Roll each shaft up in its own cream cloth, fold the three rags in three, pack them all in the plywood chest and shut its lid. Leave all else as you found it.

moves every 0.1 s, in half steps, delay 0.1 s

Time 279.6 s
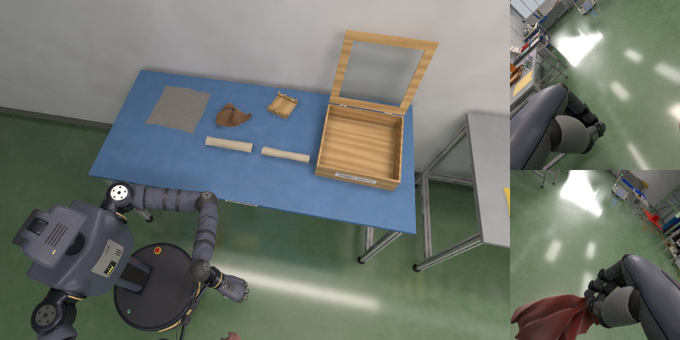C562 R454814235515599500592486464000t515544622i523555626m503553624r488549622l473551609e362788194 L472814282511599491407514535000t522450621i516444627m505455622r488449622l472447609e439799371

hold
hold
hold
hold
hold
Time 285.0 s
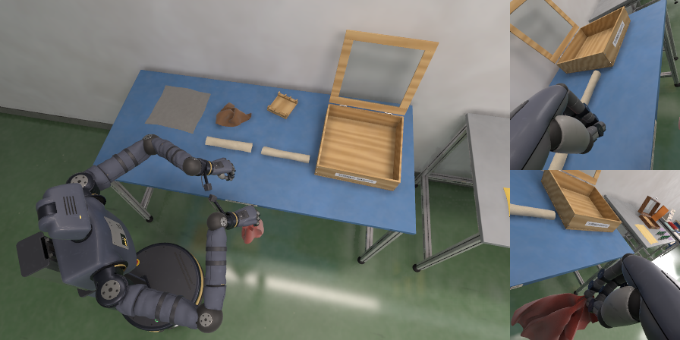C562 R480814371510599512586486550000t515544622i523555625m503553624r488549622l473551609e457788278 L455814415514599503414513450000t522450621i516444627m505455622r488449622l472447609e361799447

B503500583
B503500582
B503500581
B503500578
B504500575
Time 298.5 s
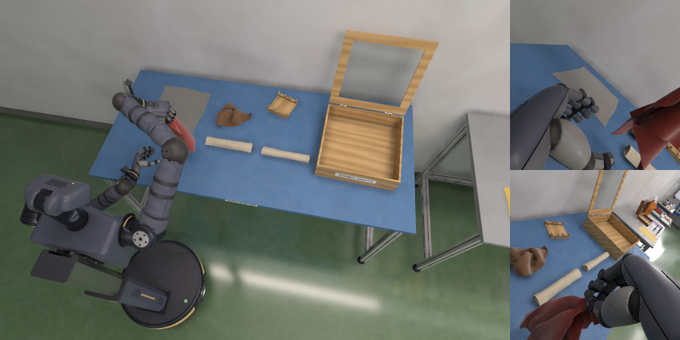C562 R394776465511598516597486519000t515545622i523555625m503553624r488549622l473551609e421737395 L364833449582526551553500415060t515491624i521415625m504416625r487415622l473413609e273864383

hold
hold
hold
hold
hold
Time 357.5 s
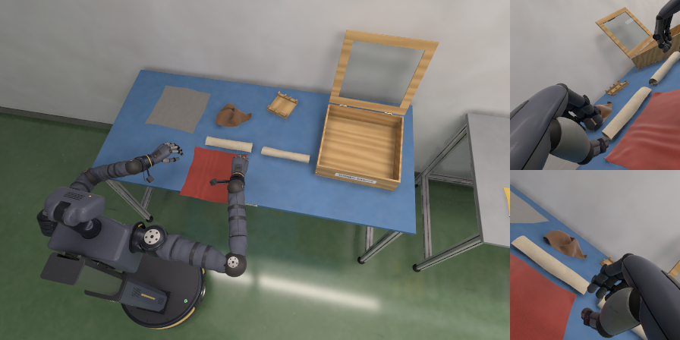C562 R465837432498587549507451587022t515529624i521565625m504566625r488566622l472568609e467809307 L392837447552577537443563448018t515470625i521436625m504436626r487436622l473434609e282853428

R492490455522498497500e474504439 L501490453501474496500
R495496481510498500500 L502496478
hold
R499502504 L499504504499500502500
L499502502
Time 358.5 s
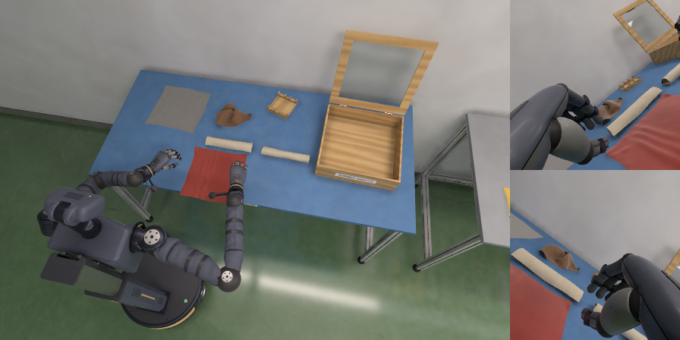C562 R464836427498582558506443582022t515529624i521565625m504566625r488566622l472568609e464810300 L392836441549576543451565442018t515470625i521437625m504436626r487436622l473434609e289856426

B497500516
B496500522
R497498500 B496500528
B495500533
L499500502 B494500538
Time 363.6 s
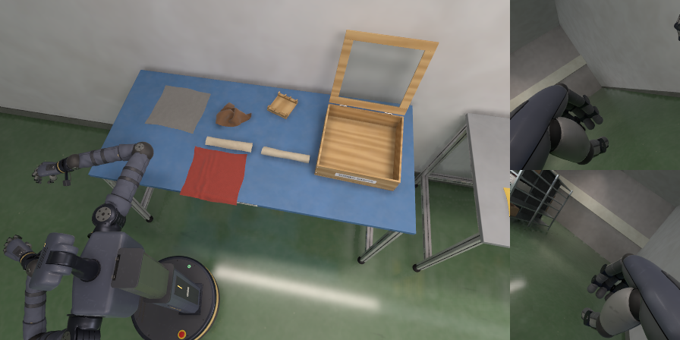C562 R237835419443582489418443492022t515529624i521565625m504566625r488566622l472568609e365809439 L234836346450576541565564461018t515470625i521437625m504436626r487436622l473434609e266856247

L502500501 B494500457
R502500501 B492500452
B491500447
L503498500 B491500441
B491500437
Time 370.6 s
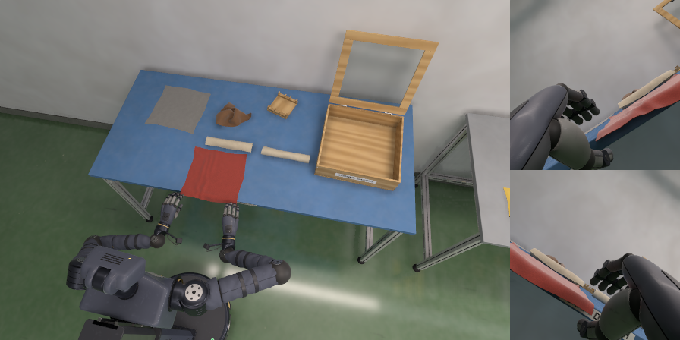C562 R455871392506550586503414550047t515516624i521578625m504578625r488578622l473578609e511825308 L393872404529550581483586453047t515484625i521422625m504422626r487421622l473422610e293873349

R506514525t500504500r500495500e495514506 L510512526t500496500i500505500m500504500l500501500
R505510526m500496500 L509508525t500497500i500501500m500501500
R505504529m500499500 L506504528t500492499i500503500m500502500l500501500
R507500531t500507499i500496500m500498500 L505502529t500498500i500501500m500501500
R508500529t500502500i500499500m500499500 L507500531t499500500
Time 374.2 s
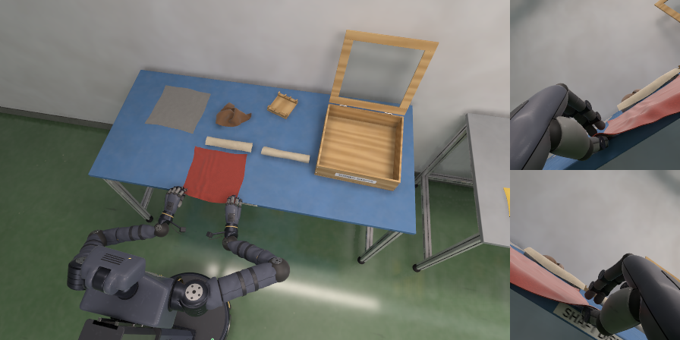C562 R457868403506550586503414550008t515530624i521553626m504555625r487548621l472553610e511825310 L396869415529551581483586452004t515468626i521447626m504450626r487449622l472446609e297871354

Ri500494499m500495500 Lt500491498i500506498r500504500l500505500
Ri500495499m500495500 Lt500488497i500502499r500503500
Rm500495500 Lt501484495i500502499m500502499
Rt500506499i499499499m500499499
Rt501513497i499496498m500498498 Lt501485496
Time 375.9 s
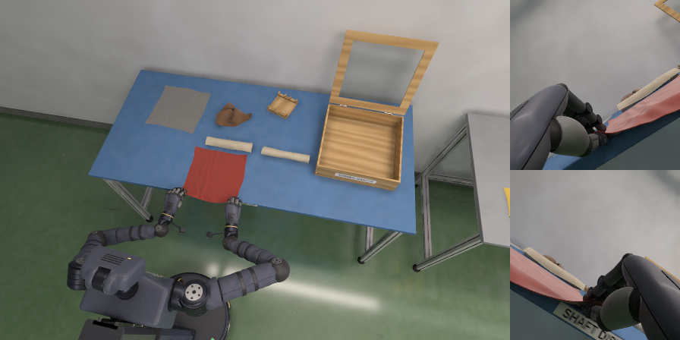C562 R457868404506550586503414550000t516536625i522548625m504546625r487547621l473548610e511825310 L396869415529551581483586452000t515465626i521451625m504454625r487453622l472451609e297871354

hold
R498500483e502496494 L496494489
R494496465e506494482 L489492471
R490492457t500509497e506498479 L486494459t501487496i499504499
R490492454e507498478 L486492456t501486496
R490492457 L489494456t501488496
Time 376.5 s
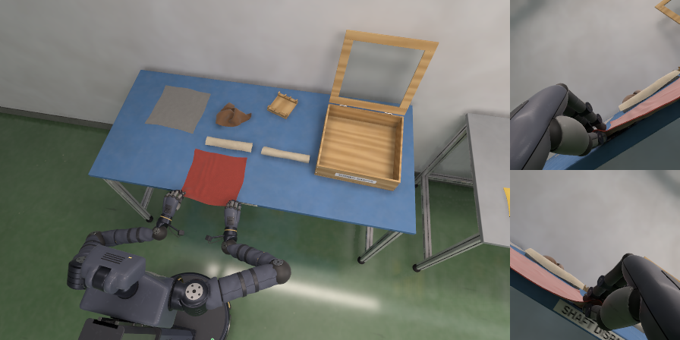C562 R456868396506551586503414550000t516535625i522548625m504546625r487547621l473548610e512824306 L394867409529550581483586453000t514462625i521449626m503452625r487453622l472451609e294872351

R491494460 L490494457
R490498457 L490496457m501503499
R490496457 L490496457e494506485
R490496457 L490498457e494506485
R491496460 L491498460e494506485
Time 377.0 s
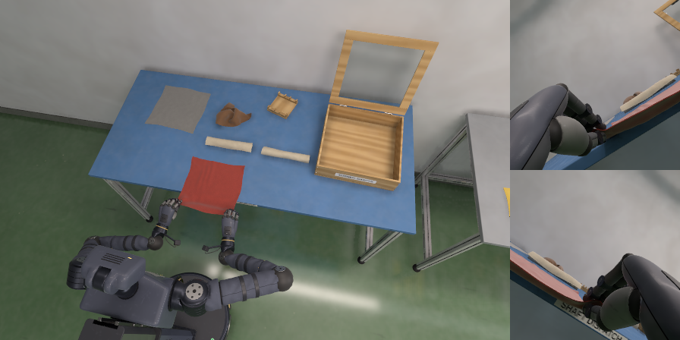C562 R454866386506551586503414550000t516535625i522548625m504546625r487547621l473548610e514825301 L391866398529550581483586453000t514462625i521449626m504452625r487453622l472451609e292874348

R494498475 L494498475
hold
hold
hold
hold
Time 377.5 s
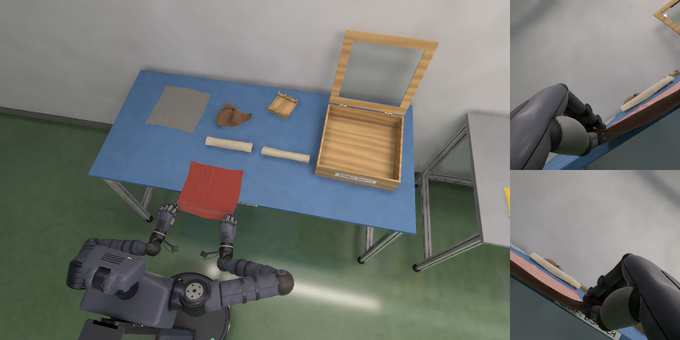C562 R453866380506551586503414550000t516535625i522548625m504546625r487547621l473548610e514825298 L390866393529550581483586453000t514462625i521449626m504452626r487453622l472451609e291875345

hold
L500500500
R500498497
hold
hold
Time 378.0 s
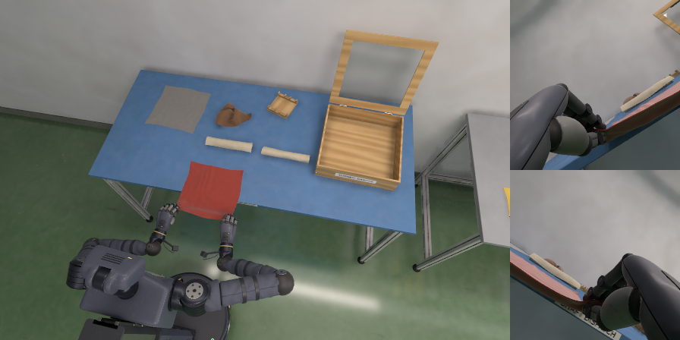C562 R452866380506550586503414550000t516535625i522548625m504546625r487547621l473548610e514825298 L390866393529550581483586453000t514462625i521449626m504452626r487453622l472451609e291875345

hold
hold
R503490512488500503500 L502488514488498503500
R506478525475500506500 L505478526474498505500
R508474529469500507500t500510497 L507474531469500507500t501487496i499506498
R505474529469500507500t500512497 L506474528469502507500
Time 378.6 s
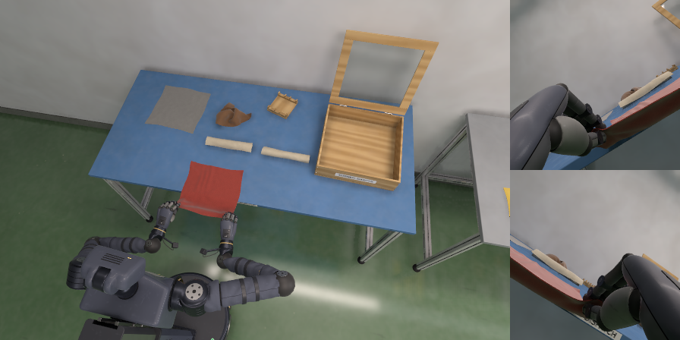C562 R453863383504561579506420560000t516535625i522548625m504546625r487547621l473548610e515820295 L391863396527561575482579442000t514462625i521449626m504452626r487453622l472451609e295873350

R505476529469500507500t501514496i498492497m501497499 L506476528469500507500t502485495i499507497m500504498e527478544
R506478528469500507500t501515495m501496498 L506478528468500508500t501487496i500506498
R508482529468500508500t501517494i498490496 L508482529468500508500
R508486529467500507500t501518493i498489495e498462516 L505486529469500507500t502485495i500507497e521488522
R506486528468500505500t501517494i499490496e497460523 L505486529469500507500t501487496i499506498e530474536
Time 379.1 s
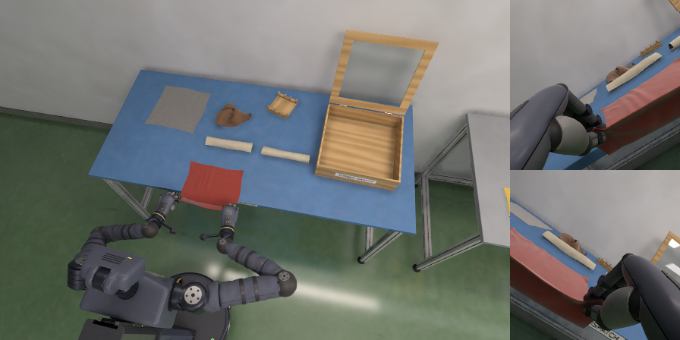C562 R455858390500581558510442581000t515536625i521548625m504546625r487547621l473548610e516811297 L393858403523581554477558422000t515461625i521449626m504452625r487453622l472451609e303868360

R506488528469500507500t502518493i499489495e493464525 L505488529468500508500t501488497m501503499
R507488531468500508500t501515495i500490496 L507486531468500508500t501488496
R507488531468500508500t501517494i498489496 L508486529469500507500
R506492528469500507500 L508490529469500507500t501488496m500504498
R506496528469500507500t500512496i497492497m500497498 L506496528469500507500
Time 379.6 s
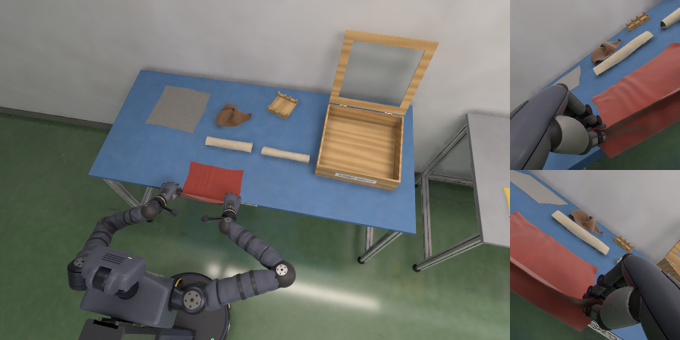C562 R456856397495594535512466593000t516537624i523549625m504546625r487547621l473548610e514803303 L394856410518594530474534409000t515461625i521449626m504452626r487453622l472451609e310862369

R506500528468500508500t500508498i497494498m500498499 L506500528469500507500
R505504526468500508500 L506504528469500507500
R505506526469500507500 L506504528469500507500
R506506528469500507500e478472544 L505504529469498507500
R506504528469502507500 L505504526469500507500
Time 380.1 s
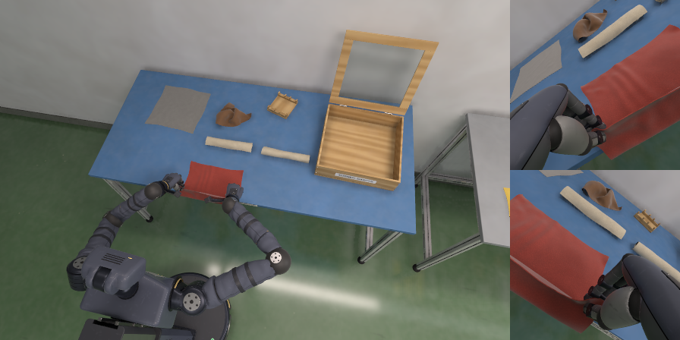C562 R457857404488599503513499599000t515536625i521549625m504547626r487547621l473548610e508794316 L395856417512599498473501404000t515461625i521449626m503452626r487453622l472451609e320854375

R508506526469502507500t501509497 L505508526469500507500e517462521
R506512525469500507500t501508497 L506512528471500508500e512454524
R505518526469500507500 L506516528471500508500t501487496e513454523
R506524528469500507500 L506524528469500507500t502486495i499508497m501504498e515456519
R506528528469500507500t501509497 L505528529471500505500t502484495i499509497m501505498e519458518
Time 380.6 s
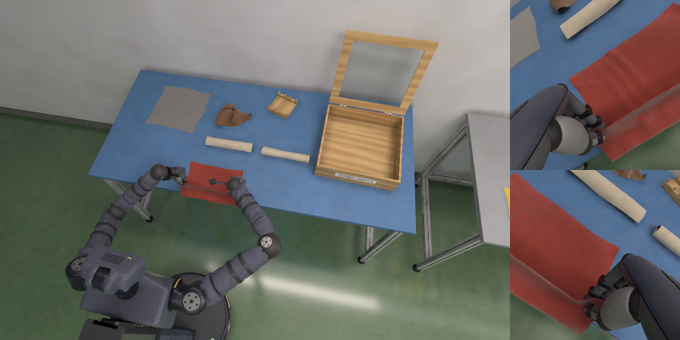C562 R459860410482595474513528595000t515536624i521549625m504547625r487547621l473548610e500793330 L397860423505595469474471408000t515461625i521449626m503452626r487453622l472451609e325842381

R506530528469500507500t501508498 L506528528471498505500t502482493i499510496m501505497e526458515
R506528525471500505500 L504526524472498506500t502481493i499511496m501506497e531460512
R503516515483500502500 L503516515484500505500t502479492i499512495e521472506
Lt502482494i499511496e507492501
L498498499t501484494i499509496m500506497
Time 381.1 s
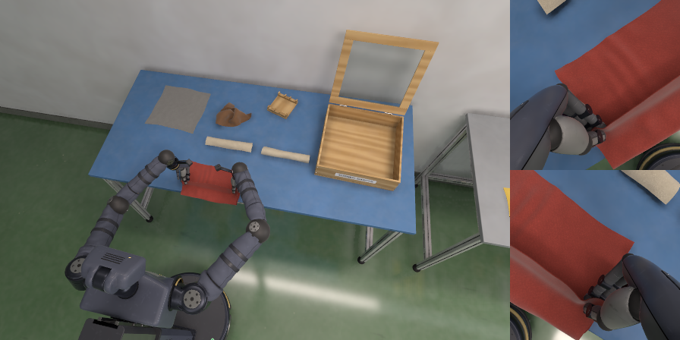C562 R460866416478586453511550586000t515536624i521549625m504547625r487547621l473548610e491798341 L398866429501585448476450417000t515460625i522448626m505451626r487453622l472451609e331834384

L498498499501500498500t501490497i499507498m500504498
R500500500500500500500
hold
hold
L500498497
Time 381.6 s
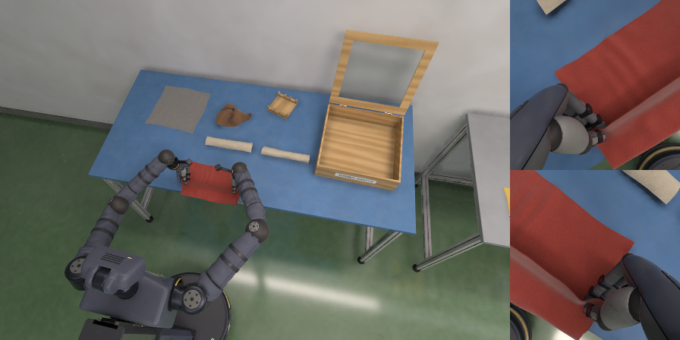C562 R460866416478586453511550586000t515536624i521549625m504547625r487547621l473548610e491798341 L398866429502586448476450417000t515460625i522448626m504451626r487453622l472451609e331834384

hold
hold
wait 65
Rt500505498i500498499m500502499r500504501l499504500 Lt500494498i499503499m500500499r500496500l500496500
Rt500497500i501508501m500512501r500508500l497515501 Lt500504499i499493500m499490500r500487500l499489501
Rt500492500i500514501m500516500r499520502l499518500 Lt500512499i499487500m500486500r499483500l500484500
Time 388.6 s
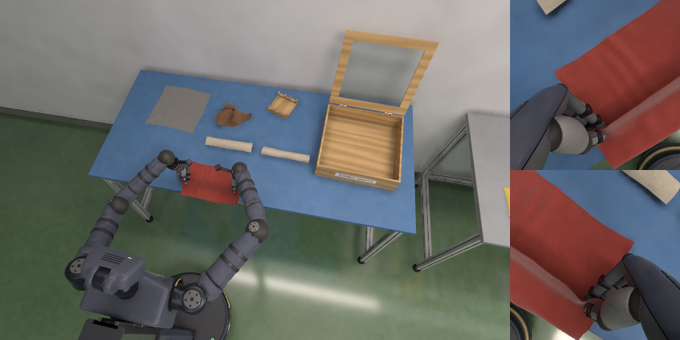C562 R460866416478586453511550586000t515537624i521550626m504548625r487549622l472550610e491798341 L398865428502586449476450417000t515460625i522447626m504450626r487451622l472450609e331834384

Rt500490501i500516501r500515500l500513500 Lt500513500i499489499m500487500r500488500l500485500
Rt500493500i500511499m500510499r500511500l501506499 Lt500510500i500490499m500490499r501491500l501491499
Ri500505499m500505500l501504499 Li500496499r501495500l501495500
Rt500499500
hold
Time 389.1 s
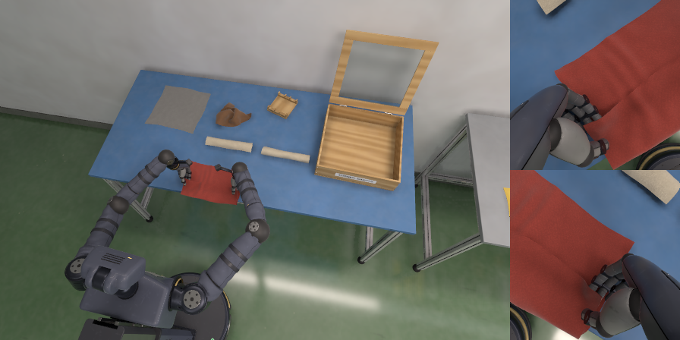C562 R460866416478586453511550586023t515528624i521566625m504566625r487566622l472567609e491798341 L398865428502586449476450417024t515472624i521434625m504434625r488434622l472432609e331834384

hold
hold
hold
R502490514 L502490514
R506480528 L506480528
R507476531 L508476532
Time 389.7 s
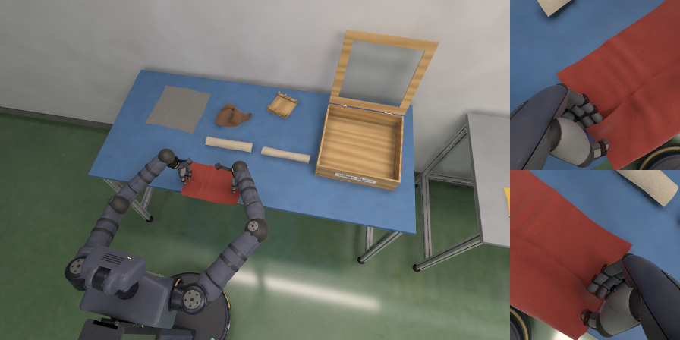C562 R460863419478586453511549586024t515527625i521566625m504566625r487567622l472569609e489798343 L398863431502586448476450417024t515473624i521434625m504433625r488433622l473432610e333831384

R506476528 L506476528
R505470519508500499500 L504468518508500499500
R503462510515500497500 L503460510515500497500
R500458503518500496500 L500458503518500496500
R499460502516500495500 L500462500518500496500
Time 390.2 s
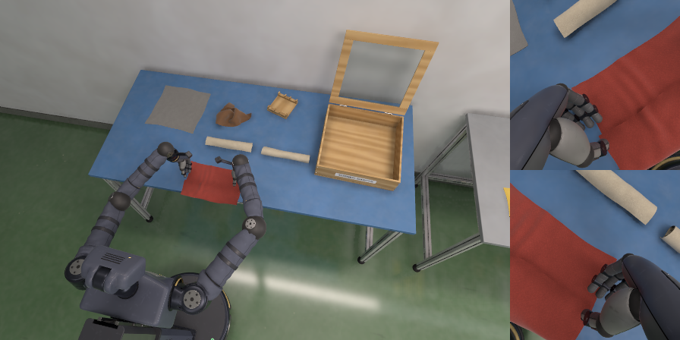C562 R461855424480590461511541590024t515527625i521566625m504566625r487567622l472569609e489795343 L399854436503590456475458413024t515473624i521434625m504433625r488433622l473432610e334826385

R500476500510500497500 L499478502
hold
L502500501500500500500
hold
R500498497503500500500t500496500i500504500m500504500r500504500l500504500 L500498497503500500500t500504500i500495500m500496500r500496500l500495500
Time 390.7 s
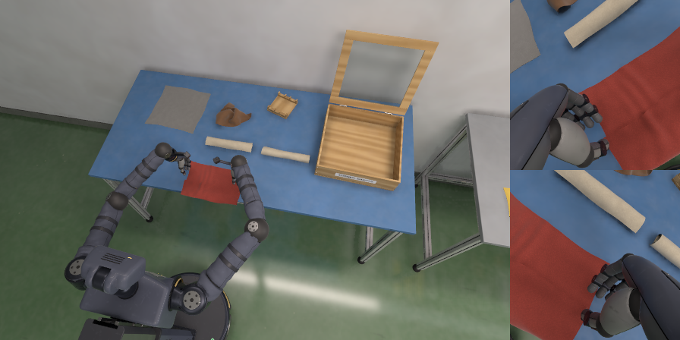C562 R461852424481592465512537592024t515527625i521566625m504566625r487567622l472569609e490793341 L399852437504592460475463411024t515473624i521434625m504433625r488433622l473432610e333826386

R498496486515500497500t500488500i500512500m500513500r500511500l500512500e523484470 L497496485515500497500t500512500i500488500m500488500r500489500l500488500
R495494474528500494500m500512500r500511500 L492494471528500494500r500489500
R491492463533500493500 L490494464532500492500
R491492463533500493500 L491492463533500493500
R493494464533500493500 L494494465533500493500e449526491
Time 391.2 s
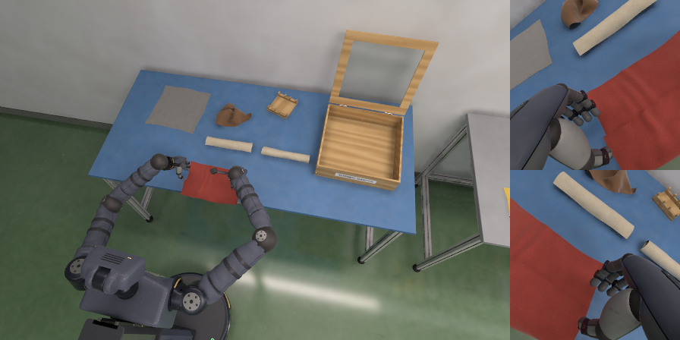C562 R460850418486598488513514598048t515516625i521578625m504578625r487578622l472581609e500790328 L398850431509598484474487404047t515484624i521422625m504422625r488421622l473420610e321834384

R491496465533500493500 L493496467532500492500
R491496465533500493500 L491496465532500492500
R491496465532500492500 L493498464533500493500
R493504464532500492500 L494504465533500493500
R493514464533500493500 L493512464532500492500
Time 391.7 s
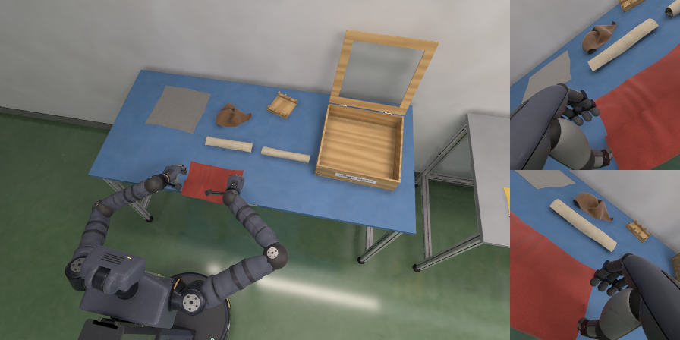C562 R459850409492598520513481597048t515515624i521578625m504579625r487578622l472581609e509793313 L397850422515598516474519405048t515485624i521422625m504421625r488421622l473420610e310841380

R491520465533500493500e521538460 L491518465532500492500
R491520465533500493500e517540465 L491522465533500493500
R491522465533500493500 L491524465533500493500
R493522467535500491500 L493524464533500493500
R493524467535500491500 L493524464533500493500
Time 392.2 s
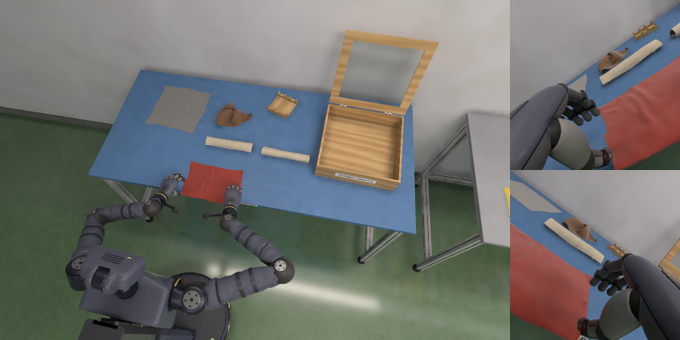C562 R457855401498587550511451586048t515515625i521578625m504579625r487578622l472581609e514805304 L395855414521586546476550417048t515485624i521422625m504421625r488421622l473420610e301851373

R493524467533500493500 L493524467533500493500
R493524467533500493500 L493524467533500493500e478532473
R493526467535500491500 L492526468533500493500
R496536476533500490500e495538509 L494534478532500492500
R497546488532500492500e492536527 L497546488531500493500
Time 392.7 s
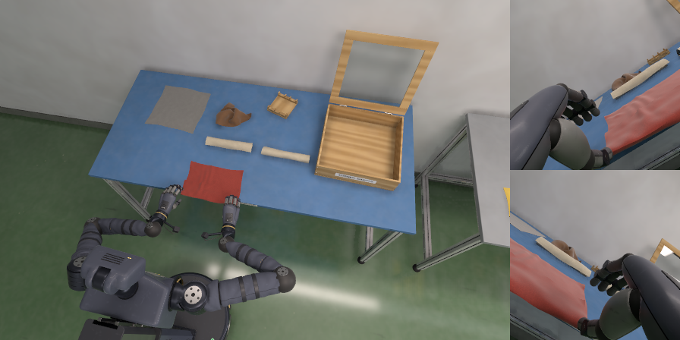C562 R455862393504567574507426566048t515515625i521578625m504579625r487578622l472581609e515817300 L393862406526566570480575436048t515485624i521422625m504421625r488421622l473420610e295861364

R498554499529498492500 L498554496529500495500
R498554506526498492500 L501554506528500494500
R503536522518500496500 L506538522518500496500
R509518540508500499500 L511518539508502499500e508494506
R512506550 L509506550e511486516
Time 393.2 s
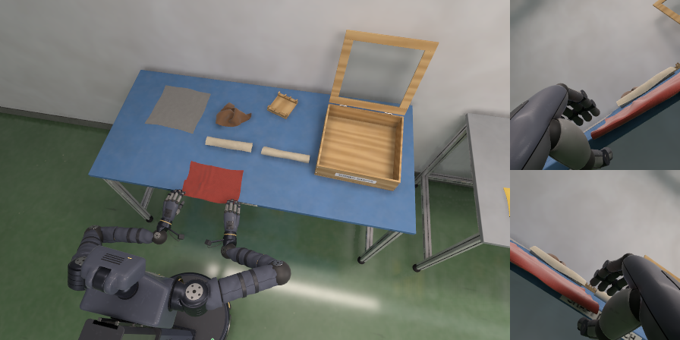C562 R456872397505550586503414550048t515515625i521578625m504579625r487578622l472581609e511826309 L394872410529550582483586453048t515485624i521422625m504421625r488421622l473420610e295865359

R510504549 L509504550e512488517
R507500531 L507500531
hold
hold
hold
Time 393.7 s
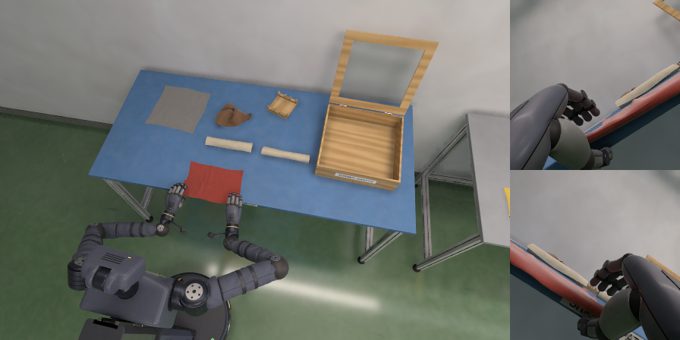C562 R457872404505551586503414550048t515515625i521578625m504579625r487578622l472581609e510826312 L396873417529550581483586453048t515485624i521422625m504421625r488421622l473420610e296864362

R500490500 L500490500
R500482500 L500480500
R500478497 L498476499
R498478496 L500478497
R498486499 L500486497
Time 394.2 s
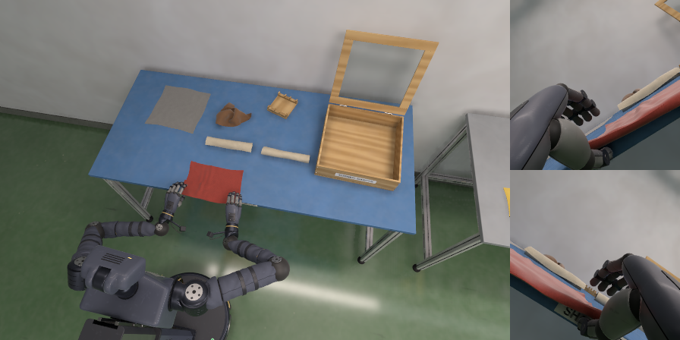C562 R457868404505551586503414550048t515515625i521578625m504579625r487578622l472581609e511824311 L396868417529550581483586453048t515485624i521422625m504421625r488421622l473420610e296863362

L500496500
hold
hold
R499500494t500505500i500496500m500496500r500495500l500494500 L499500494t500495500i500504500m500504500r500504500l500502500
R499502492t500506500i500495500m500495500 L497502490t500494500i500505500m500505500r500505500l500503500
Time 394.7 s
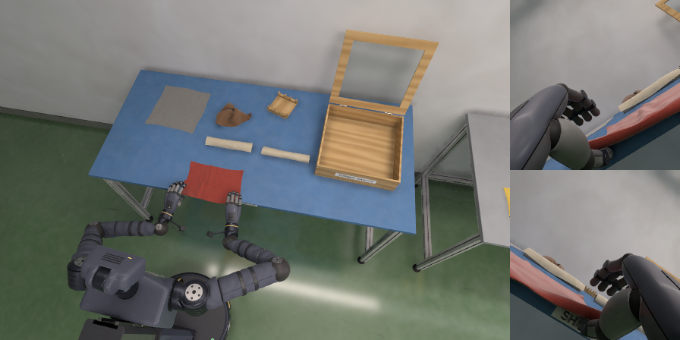C562 R457868404505551586503414550048t515515625i521578625m504579625r487578622l472581609e511824310 L396867417529550581483586453048t515485624i521422625m504421625r488421622l473420610e296863362

Rt500506500i500495500m500495500r500495500l500494500 Lr500505500
R500500497t500505500i500495500m500495500r500494500l500494500 Lt500496500i500504500m500505500r500505500l500503500
Rt500504500i500495500m500495500r500494500l500494500 Lt500496500i500504500m500505500r500505500l500503500
Rt500504500i500495500m500495500r500494500l500495500 Li500504500m500505500r500505500l500503500
Rt500505500i500495500m500495500r500494500l500495500 Lt500496500i500504500m500505500r500505500l500503500
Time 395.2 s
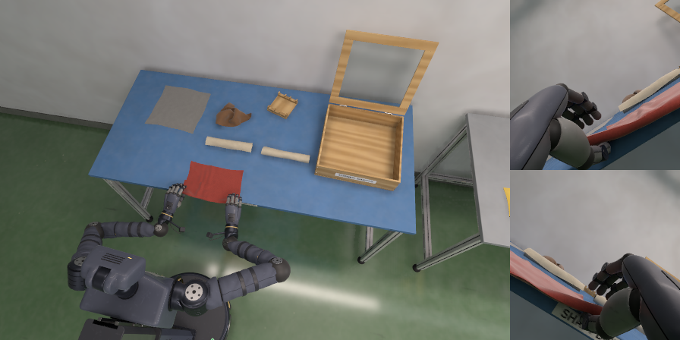C562 R457868403505551586503414550031t515524625i521569625m504569625r487568622l472569609e511824310 L395868416529550581483586453032t515477624i521430625m504430625r488430622l473425610e296863362

Rt500505500i500495500m500495500r500494500l500495500 Lt500496500i500504500m500505500r500505500l500504500
Rt500505500i500495500m500495500r500494500l500495500 Lt500496500i500504500m500505500r500505500
Rt500505500i500495500m500495500r500494500l501495500 Lt500496500i500504500m500505500r500505500l500504500
Rt500505500i500495500m500495500r500494500l501495500 Lt500496500i500504500m500505500r500505500l500505500
Rt500505500i500495500m500495500r500494500l500495500 Lt500496500i500504500m500505500r500505500
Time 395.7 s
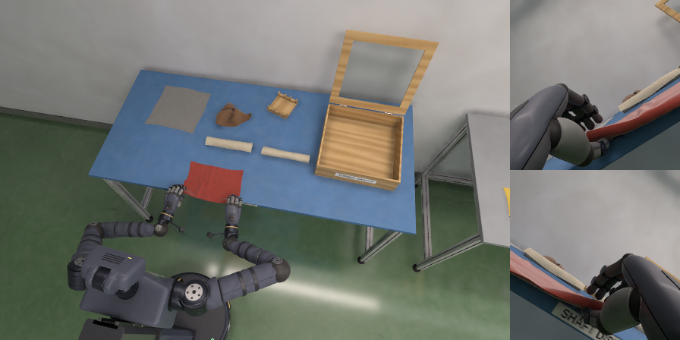C562 R457868403505551586503414550016t515531625i521562625m504562626r487559622l473562609e511824310 L395868416529550581483586453019t516471624i521436625m504438625r488438622l472431610e296863362

Rt500505500i500495500m500495500r500494500l500496500 Lt499496500i500504500m500505500r500506500l500506500
Rt500505500i500495500m500495500r500494499l500496500 Lt499495500i500504500m500505500r500506500l500506500
Rt500506500i500495500m500494500r500494499l500495500 Lt500495500i500504500m500505500r500506500l500506500
Rt500506500i500494500m500494500r500494500 Lt500495500i500504500m500505500r500506500l500506500
Rt500506500i500494500m500494500l500495500 Lt500495500i500504500m500505500r500506500l500506500
